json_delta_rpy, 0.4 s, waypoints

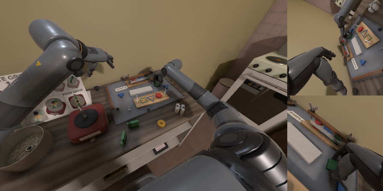R 652 -396 22, -2 8 -100, 99 12 -1, 20, tips 17 20 124, 25 69 126, 6 44 75, -13 40 67. L 600 -21 266, 51 10 -86, -31 95 -8, 96, tips 17 13 122, 29 -106 123, 6 -107 125, -18 -107 121. Base. Camera 125 -34 508, 65 -29 -70, -41 -91 0

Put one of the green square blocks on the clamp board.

{"right": {"position": {"x": -4.9, "y": 6.1, "z": 13.0}, "rotation": {"roll": 0.0, "pitch": 0.0, "yaw": -1.0}, "grip": 0.04, "thumb": {"thumb_x": 0.2, "thumb_y": 8.1, "thumb_z": -1.0}, "index": {"index_x": -1.1, "index_y": -7.7, "index_z": -1.5}, "middle": {"middle_x": 0.0, "middle_y": 0.1, "middle_z": -4.8}, "ring": {"ring_x": 0.0, "ring_y": 0.0, "ring_z": -4.4}}, "left": {"position": {"x": -0.2, "y": 0.2, "z": -0.2}, "thumb": {"thumb_x": -0.1, "thumb_y": -0.1, "thumb_z": 0.0}, "index": {"index_x": 0.0, "index_y": 0.1, "index_z": 0.0}, "middle": {"middle_x": 0.0, "middle_y": 0.1, "middle_z": 0.0}, "ring": {"ring_x": 0.0, "ring_y": -0.1, "ring_z": 0.0}}}
